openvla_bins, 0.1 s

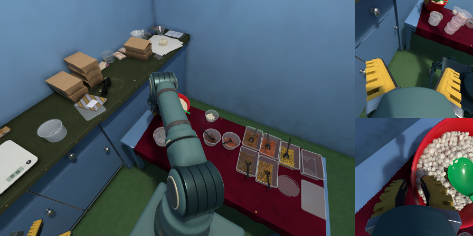R -138 -51 1095, -2 27 96, 82 -54 17, 30. L -426 388 547, 22 -23 95, 96 19 -18, 87. Camera 917, 0 -63 -78

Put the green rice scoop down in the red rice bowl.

128 128 128 128 128 128 0 128 128 128 128 128 128 254
